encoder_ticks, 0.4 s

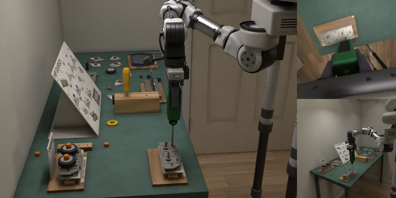R joints 49 107 -75 134 113 -89 -92, 541 117 226, -1 -1 -100, -3 -100 1, 42. Torso joints 649. Base. Camera 713 1332 781, -7 -91 -41, -100 8 -1
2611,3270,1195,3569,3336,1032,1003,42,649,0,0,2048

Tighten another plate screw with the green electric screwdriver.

2616,3263,1191,3572,3328,1042,1006,32,649,0,0,2048
